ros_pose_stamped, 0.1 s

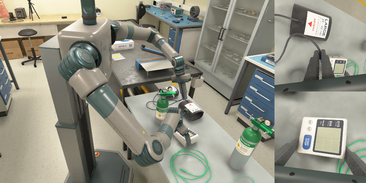R 591 1 32, 35 24 -91, 57 -82 0, 120. L 603 234 177, 31 -29 -90, 72 -54 42, 7. Base. Camera 358 -835 918, -7 82 -56, 99 11 4
right_pose: {position: {x: 0.5909, y: 0.0010, z: 0.0323}, orientation: {x: -0.931, y: -0.292, z: -0.208, w: 0.065}}
right_gripper: {position: 0.1198}
left_pose: {position: {x: 0.6035, y: 0.2336, z: 0.1773}, orientation: {x: 0.875, y: 0.432, z: 0.077, w: 0.204}}
left_gripper: {position: 0.0072}
base: {forward: 0.0000, left: 0.0000, turn_left: 0.000}

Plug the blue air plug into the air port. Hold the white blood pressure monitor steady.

right_pose: {position: {x: 0.5908, y: 0.0009, z: 0.0324}, orientation: {x: -0.931, y: -0.292, z: -0.207, w: 0.065}}
right_gripper: {position: 0.1095}
left_pose: {position: {x: 0.6477, y: 0.1994, z: 0.1695}, orientation: {x: 0.914, y: 0.373, z: 0.051, w: 0.149}}
left_gripper: {position: 0.0000}
base: {forward: 0.0001, left: 0.0000, turn_left: 0.000}
